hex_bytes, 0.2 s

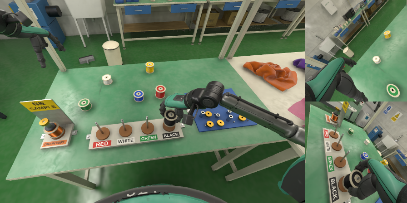R 78 475 304, -1 100 -1, -79 0 61, 42, tips 16 16 125, 24 74 125, 6 74 125, -10 43 56, -22 42 51. L -400 302 479, 1 100 0, -16 1 -99, 96, tips 15 12 123, 24 -105 124, 6 -106 125, -10 -40 66, -21 -39 60. Base. Head -8 49. Camera 569, 0 78 63, 100 -1 0

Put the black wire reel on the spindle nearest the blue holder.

7FE7FD8E9800800800B6F800800800800800800800800800800800800800800800800800800800800800000800800800800800800800800800800800800800800800800800800800800
